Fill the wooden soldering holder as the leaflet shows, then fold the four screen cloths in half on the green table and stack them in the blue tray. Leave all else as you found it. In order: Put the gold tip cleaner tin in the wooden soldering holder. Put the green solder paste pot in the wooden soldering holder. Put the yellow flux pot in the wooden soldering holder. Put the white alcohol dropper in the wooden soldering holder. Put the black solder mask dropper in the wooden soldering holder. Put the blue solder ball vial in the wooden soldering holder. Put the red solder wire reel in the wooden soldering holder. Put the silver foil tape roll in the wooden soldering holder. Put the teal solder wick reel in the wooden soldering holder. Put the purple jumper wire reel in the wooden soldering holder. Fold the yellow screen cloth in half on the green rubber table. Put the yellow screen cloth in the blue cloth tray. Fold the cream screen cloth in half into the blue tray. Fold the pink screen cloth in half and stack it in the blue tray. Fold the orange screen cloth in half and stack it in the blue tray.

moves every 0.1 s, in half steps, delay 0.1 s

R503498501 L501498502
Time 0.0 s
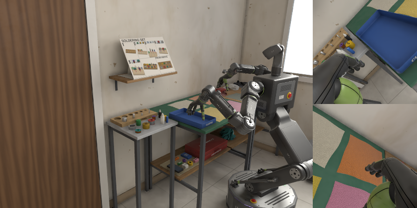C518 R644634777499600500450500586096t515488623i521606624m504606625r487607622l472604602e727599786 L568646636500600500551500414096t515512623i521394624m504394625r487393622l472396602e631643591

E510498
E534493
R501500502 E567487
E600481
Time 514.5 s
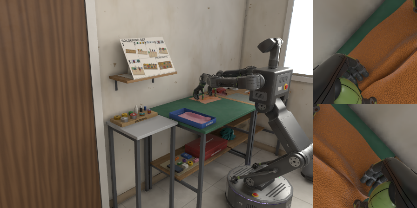C518 R640670852517597486425522562034t515522625i521570626m504571626r487571621l473575609e719605809 L606670818513597481556476421043t515482625i521425626m503424625r487425622l472422609e617609731

R502500494508500509500t500502500i500500499m500499500r500501500l500499500 L515480481
R504500495510500510500i500501500r500503500 L521488473
R502500494508500512500 L526494467
R504502495508500512500 L530498462
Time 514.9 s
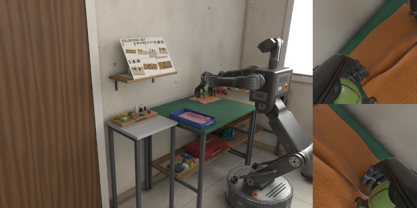C518 R640670852510599492424513563031t515524624i521569625m504570625r487570622l473572609e725605812 L609667814513597481556477421043t515482625i521425626m503424625r487425622l472422609e611609726

R502502494510500510500 L531500461
R502500494510500510500 L530504462
R502500494507500511500 L529508464e482504478
R504502495505500509500 L524514470e487504482
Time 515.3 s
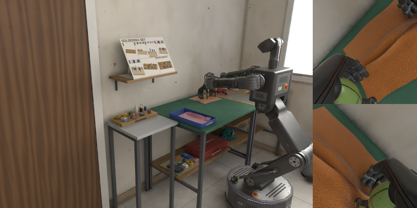C518 R640671851502600499423502564031t515524625i521570625m504570626r487570622l473572609e731605814 L616667807513597481556477421043t515482625i521425626m503424625r487425622l472422609e606610720

R502502494505500507500 L519516477
R501502496 L512516484
L507516491
R501500498 L504514495
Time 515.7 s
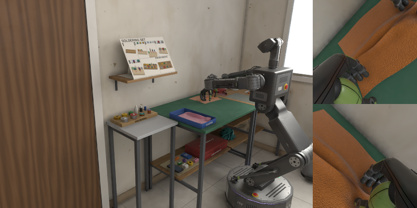C518 R641672851498600501423498564031t515524625i521570625m504570626r487570622l473572609e732606814 L619671803513597481556477421043t515482625i521425626m503424625r487425622l472422609e605612718

L501510498
hold
L500500497
hold
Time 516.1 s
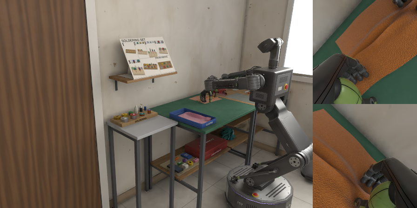C518 R641672851498600501423498564031t515524625i521570625m504570626r487570622l473572609e732606814 L620673802513597481556477421042t515482625i521425626m503424625r487425622l472422609e605613718

Li499499500
Rt499505500i500496500m500495500r500495500l500496500
Rt499506500i500495500l500495500
Ri500495500m500494500r500495500l500495500
Rt500507499i500495500m500494500r500495500l500495500
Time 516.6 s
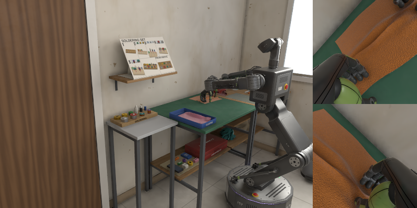C518 R641672851499600501423498564023t515527625i521565625m504565626r487565622l473567610e732606814 L620673802513597481556477421043t515482625i521425626m503424625r487425622l472422609e605613718

Rt500507499i500495500m500494500r500495500l500494500
Ri500495500m500494499r500495500l500494500
Rt500505500i500495500m500494500r500495500l500494500
Rt500505500i500495500m500495500r500495500l500494500
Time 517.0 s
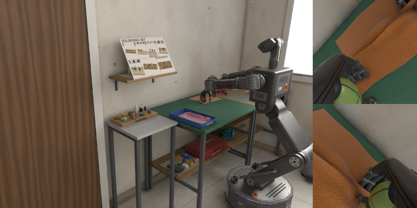C518 R641672851498600501423498564012t515531625i521559626m504557625r487559622l472560610e732606814 L620673802513597481556477421042t515482625i521425625m503424625r487425622l472422609e605613718

Rt500506500i500495500m500495500r500495500l500494500
Rt500508499i500494500m500494500r500495500l500494500
Rt500507499i500494500m500494500r500495500l500494500
R500498497t500502499i500494499m500494500r500495500l500495500
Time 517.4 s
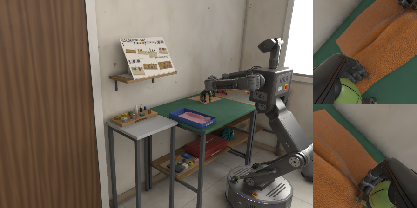C518 R641672851498600501423498564002t515535625i521553626m504551626r487552622l472551610e732606814 L620673802513597481556477421042t515482625i521425625m503424625r487425622l472422609e605613718

Rt501506499i500496499m500498499r500494500 Li500499500
Rt501513497i499493498m500497498
Rt502520493i499491496m501496497 Li500498500
R501500498t502522492i499488495m501493497
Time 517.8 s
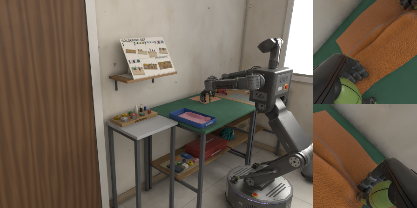C518 R641672851498600501423498564000t515537625i521551626m504551626r487547622l472549610e733606814 L620673802513597481556477421042t515482625i521425625m503424625r487425622l472422609e605613718

hold
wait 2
R501498496
hold
hold
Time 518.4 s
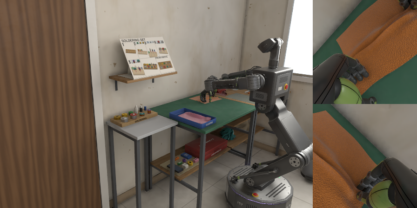C518 R641672851498600501423498564000t515537625i522551626m504551627r487547622l472549610e733606814 L620673802513597481556477421043t515482625i521425625m503424625r487425622l472422609e605613718

hold
Li500498500
hold
hold
R501500498
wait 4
L501500498i500498501
L502502497
L504502495i500498501
L508502493
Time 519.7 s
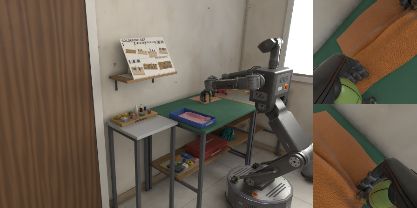C518 R641672851498600501423498564000t515537625i522551626m504551627r487547622l472549610e733606814 L620673802513597481556477421043t515482625i521424626m503424625r487425622l472422609e605613718

L513502490
L520502488
L524502486i500502500
L527500486i500504500
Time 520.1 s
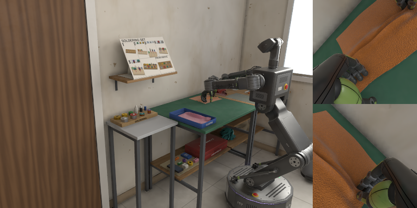C518 R641672851498600501423498564000t515537625i522551626m504551626r487547622l472549610e733606814 L623672801513597481557477421045t515482625i521421626m503424625r487425622l472422609e604613717

L527500486i501505499
L525500484
L522498485i501503499
L521496486
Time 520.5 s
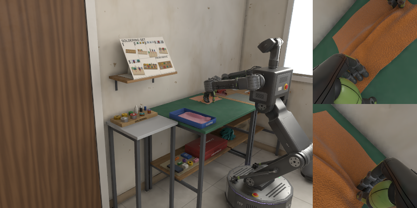C518 R641672851498600501423498564000t515537625i522551626m504551626r487547622l472549610e733606814 L628673798513597481556477421042t515482625i521425625m503424625r487425622l472422609e604614717

L517498488
L512498492i499499500
L508500493
L507500495
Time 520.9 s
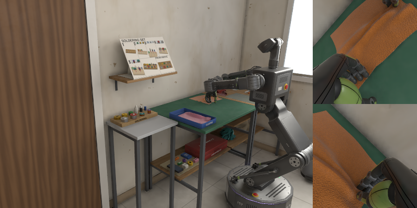C518 R641672851498600501423498564000t515537625i522551626m504551627r487547622l472549610e733606814 L631673796513597481556477421042t515482625i521425625m503424625r487425622l472422609e604614716

hold
Lm501500500
Li501500501
hold
L501494498501502498500
L501488498503504500500
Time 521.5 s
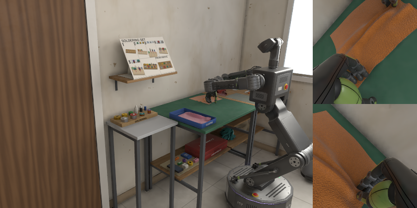C518 R641672851498600501423498564000t515537625i522551626m504551627r487547622l472549610e733606814 L631673796513597481556477421043t515482625i521425626m504424625r487425622l472422609e604614716

R501498496 L500480500502506501500
R501494496 L497472500
R501492498 L493472505
R501486498 L488476511
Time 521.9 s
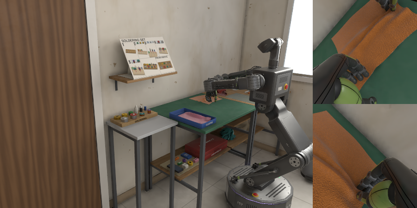C518 R641671851499600501423498564000t515537625i522551626m504551627r487547622l472549610e733606814 L630668796512597481554478419043t515482625i522424626m504424625r487425622l472422609e603612716

R500482497500502500500 L481480518
R500478497498504499500 L472486526
R498478496500506497500 L463492534
R498478499500504497500 L458494540
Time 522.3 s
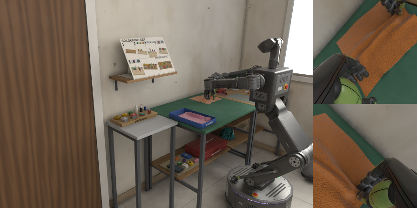C518 R641668851499600501425499566000t515537625i522551626m504551627r487547622l472549610e733604814 L624665803513597481554477419043t515482625i522425626m504424625r487425622l472422609e605610719

R500478497 L454496542
R500476497 L452496544
R500478497 L455498544
R501480496 L458500540
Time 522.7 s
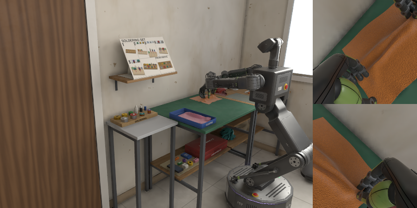C518 R640664851500600501425500566000t515537625i522551626m504551627r487547622l472549610e732601814 L615665811513597481554477419043t515482625i522425626m504424625r487425622l472422609e611609725

R501482496 L460504537
R500484497 L465504534
R501486498 L472506526
R501488498 L479508517
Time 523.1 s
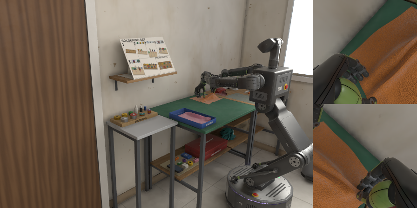C518 R640661851500600500425500566000t515537625i522551626m504551627r487547622l472549610e733600815 L607667820513597481554477419043t515482625i522424626m504424625r487425622l472422609e620609733

L489506507
hold
hold
hold
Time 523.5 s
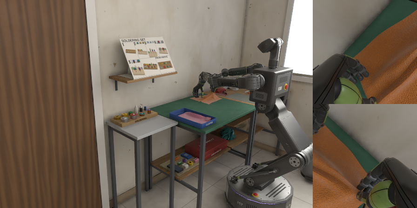C518 R641660851500600500425500566000t515537625i522551626m504551627r487547622l472549610e733600815 L605668822512597481554477419043t515482625i522425626m504424625r487425622l472422609e623609735

hold
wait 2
L499498494
hold
hold
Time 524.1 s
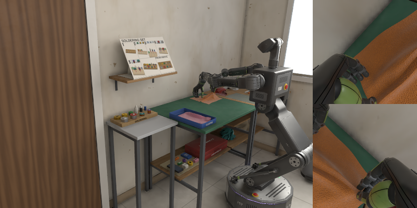C518 R641660851500600500425500566000t515537625i522551626m504551627r487547622l472549610e733600815 L605668822512597481554478419043t515482625i522425626m504424625r487425622l472422609e622609735

hold
L502498494504500501500t500494500i499506500m500505500r500506500l500504500
L503500492509500505500
L502502491511498509500m500505500l500504500e469506475
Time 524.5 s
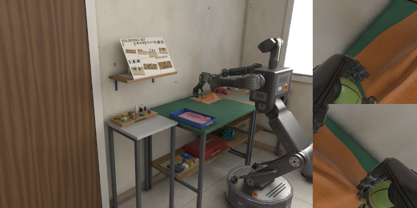C518 R641660851500600500425500566000t515537625i522551626m504551627r487547622l472549610e733600815 L605669822510598485554482418033t515477625i521430626m504429625r487430622l472426609e619610732

L503504492514498508500t500496499i500503499m500501500l500503500e470506476
L503506492515498510500t500499500i500501500m500501500e472508475
L503506492515500510500
L503508492512500507500
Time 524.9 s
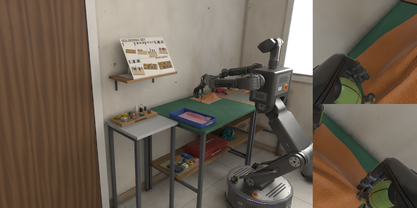C518 R641660851500600500425500566000t515537625i522551626m504551627r487547622l472549610e733600815 L605670821503600495556494417030t515476625i521431626m504430625r487431622l472428609e612611726

R500496497 L503510492511500506500
L502512494
L502510497
L501508498
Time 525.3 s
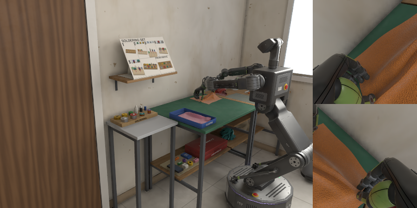C518 R640660851500600500425500566000t515537625i522551626m504551627r487547622l472549610e733600815 L605673821501600500556499417030t515476625i521431626m504430625r487431622l472428609e610613724

L501508498
L500506497
L500504497
hold
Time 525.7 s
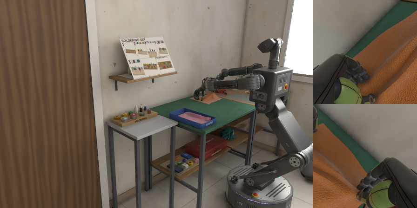C518 R640660851500600500425500566000t515537625i522551626m504551627r487547622l472549610e733600815 L605675821501600499556499417030t515476625i521431626m504430625r487431622l472428609e611614724

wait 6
L501498498
L501502498502498501500
L501504498
hold
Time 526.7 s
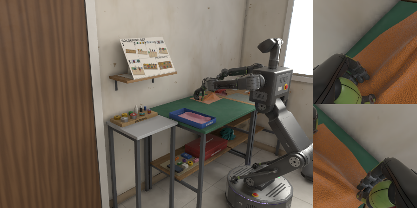C518 R640660851500600500425500566000t515537625i522551626m504551627r487547622l472549610e733600815 L605675821500600500557500418030t515476625i521432626m504430625r487431622l472428609e611614724

L500504497i501499499
Lt500499499
hold
hold
Li500499500r500503500l501504500
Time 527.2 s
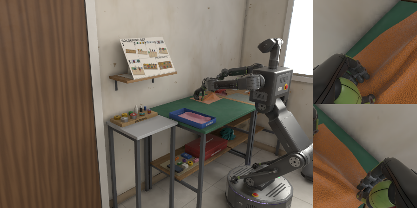C518 R640660851500600500425500566000t515537625i522551626m504551627r487547622l472549610e733600815 L605675821500600500557500418031t515477624i521431625m504430625r487431622l472428609e611614724

Lt501494499i499501500m500501500r500504500l501505500
Lt501488498i499504499m500503499
Lt502483496i499507499m500504499
L497502500t501486497i500507499m500505499r500501500
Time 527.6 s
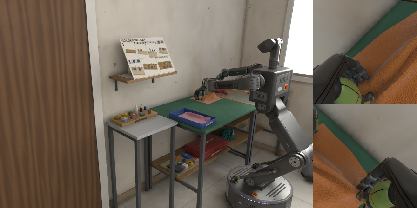C518 R640660851500600500425500566000t515537625i522551626m504551627r487547622l472549610e733600815 L605675821500600500557500418018t516466622i520435624m504431625r488434622l473433610e611615724

L497502500i500505499m500505499r500502500l500502500
L499502502t500495499i500504499m500505499r500503500l500503500
L500498497t499509504i500499502m500502501
L502496494m500502502
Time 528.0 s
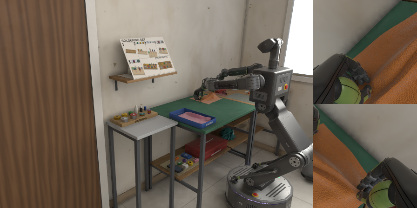C518 R640660851500600500425500566000t515537625i522551626m504551627r487547622l472549610e733600815 L605675822500600500557500418007t516460621i520439624m504436624r488437622l473435610e612615725

Li501499502m500503501
Lt500496499i500501499m500501499r500504500l500503500
Lt501487496i500506498m500504498l500504500
Lt501483494i500508497m500504498r500504500
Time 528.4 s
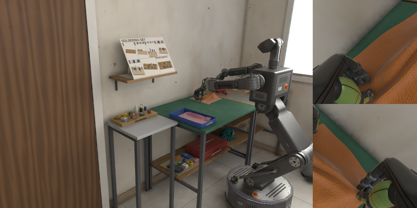C518 R640660851500600500425500566000t515537625i522551626m504551627r487547622l472549610e733600815 L605675822500600500557500418008t516462623i521440624m504438624r488440622l473438610e612614725

L498498499503500502500t501491497i500503499m500501500r500499500l500499500
L499496502508502506500t499512502i500491501m500491501r500490500l499490501
L497496500511502509500t499527504i500483502m500484502r500483500l500485501
L498494499512500507500t499529504i500480502m500484501l499483500
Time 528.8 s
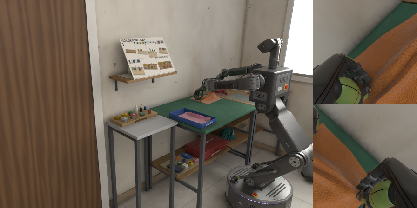C518 R640660851500600500425500566000t515537625i522551626m504551627r487547622l472549610e733600815 L604675822496600505556506417018t515466623i521434625m504431625r487432622l472430611e611615724

L498494499512500507500t500521502r500489500l501490499
L498498499512500507500t500516501i500494500l501494499
L500500500509500507500t499513500
L500500500506500505500t500512500
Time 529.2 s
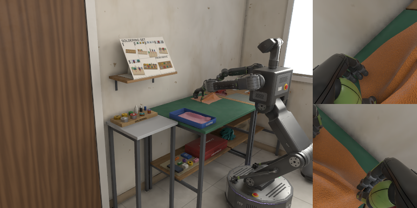C518 R640660851500600500425500566000t515537625i522551626m504551627r487547622l472549610e733600815 L604674823491599513556516419047t515483624i521421626m504421625r487421622l473418610e609616721

L500502500t500511500
L497502500t500509500
L497502500
L497504500
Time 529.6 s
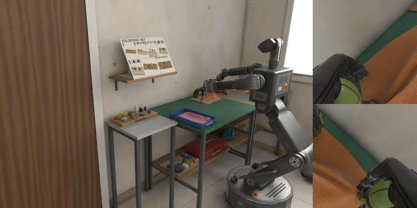C518 R640660851500600500425500566000t515537625i522551626m504551627r487547622l472549610e733600815 L603673825490598514555517419053t515489624i521421626m504421625r487421622l473418610e609616722

L498502499
L498502499t500504500
Lt500503500
Lt499501500
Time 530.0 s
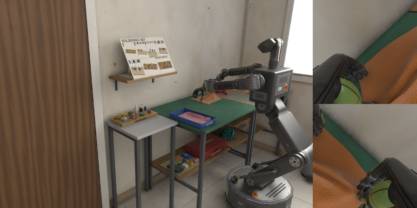C518 R641660851500600500425500566000t515537625i522551626m504551627r487547622l472549610e733600815 L603673825490599514556517419054t515490624i521421626m504421625r487421622l473418610e610616722

Lt499500501
Lt499499501
Lt499498501
L500504497
Lt500497500
R500496497
R500492497 Lt500496499
R498486499
R498482499 Lt500495499
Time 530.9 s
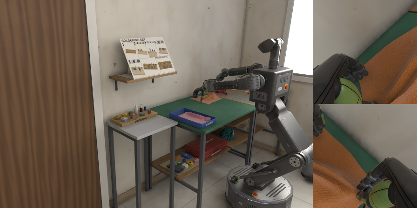C518 R640659850500600500425500566000t515537625i522551626m504551627r487547622l472549610e733599815 L603673825491599514556517419053t515489624i521421626m504421625r487421622l473418610e610616722

R497480498 Lt500494500
R497478498
R500478497 Lt500495500
R500480497
